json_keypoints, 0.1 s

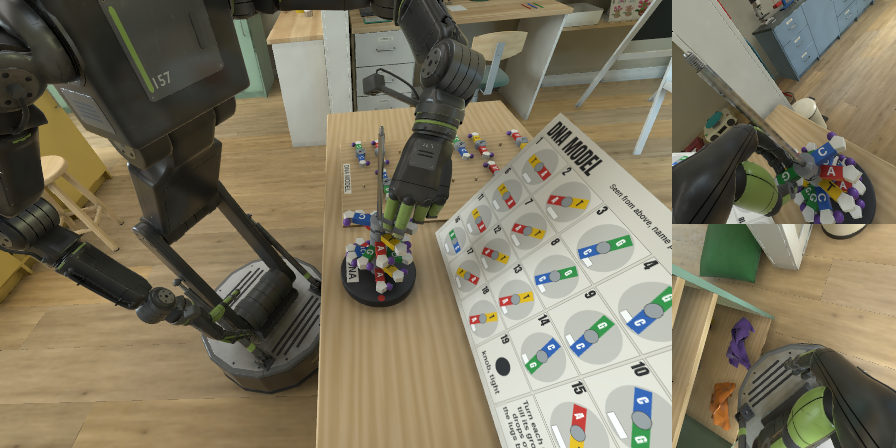R 121 -144 545, 10 87 -48, 43 -47 -77, 96, tips 15 -12 123, 21 106 124, 4 106 125, -13 107 122, -28 104 102. L 501 -3 955, -10 -5 -99, -18 98 -3, 11, tips 16 -36 123, 24 -62 125, 6 -61 124, -10 -43 56, -22 -42 51. Base. Camera 620 -331 1307, -41 57 -71, 85 52 -8
{"right": {"points": [108.6, -249.0, 602.6, 95.9, -116.9, 589.8, 145.5, -171.7, 500.4], "thumb": [15.0, -12.1, 123.1], "index": [21.1, 105.7, 124.2], "middle": [4.0, 106.3, 125.3], "ring": [-12.5, 106.7, 121.6], "little": [-28.1, 104.4, 102.2]}, "left": {"points": [512.9, 2.9, 1074.5, 498.7, 11.9, 954.7, 504.2, -18.4, 955.7], "thumb": [16.0, -35.6, 123.5], "index": [23.6, -61.6, 125.1], "middle": [6.4, -61.2, 124.3], "ring": [-10.4, -42.7, 55.6], "little": [-21.9, -41.5, 50.8]}, "base": [0.0, 0.0, 0.000]}

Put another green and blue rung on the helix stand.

{"right": {"points": [108.8, -248.8, 602.7, 96.1, -116.8, 589.7, 145.8, -171.8, 500.5]}, "left": {"points": [512.5, 5.0, 1069.8, 499.7, 8.1, 950.1, 503.9, -11.4, 950.8], "thumb": [15.9, -52.3, 117.5], "index": [22.5, -51.2, 121.7], "middle": [5.5, -54.2, 121.1], "ring": [-10.2, -42.6, 55.6], "little": [-21.2, -40.6, 51.7]}, "base": [0.0, -0.1, 0.000]}
